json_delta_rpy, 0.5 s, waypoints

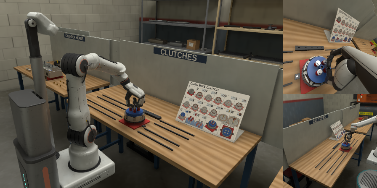R 505 116 121, -7 7 -99, 76 -65 -10, 0, tips 24 51 155, 36 77 155, 9 62 97, -14 57 86, -30 57 78. Base. Camera -379 -932 755, 62 69 -36, 75 -66 2

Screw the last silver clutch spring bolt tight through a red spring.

{"arm": {"position": {"x": 1.0, "y": 7.1, "z": -2.0}, "rotation": {"roll": 2.6, "pitch": 4.1, "yaw": -65.5}, "grip": 0.01, "thumb": {"thumb_x": 4.4, "thumb_y": 19.1, "thumb_z": -10.7}, "index": {"index_x": -7.2, "index_y": -13.1, "index_z": -7.5}, "middle": {"middle_x": 0.0, "middle_y": 0.5, "middle_z": -6.3}, "ring": {"ring_x": -0.9, "ring_y": 1.6, "ring_z": -5.8}, "little": {"little_x": -0.5, "little_y": 1.8, "little_z": -4.9}}, "base": {"forward": 0.1, "left": 0.1, "turn_left": 0.0}}
